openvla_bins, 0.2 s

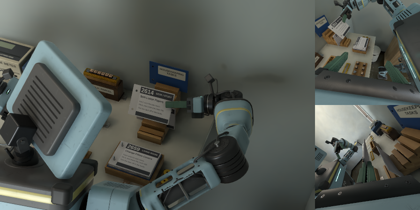R 40 -2 1564, -95 1 31, 31 -6 95, 2. L -363 25 1434, 82 52 26, -31 77 -56, 110. Base. Camera 1295, 0 -70 -71

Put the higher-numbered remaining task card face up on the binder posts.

117 161 121 81 118 141 1 128 128 128 128 128 128 255 128 128 128
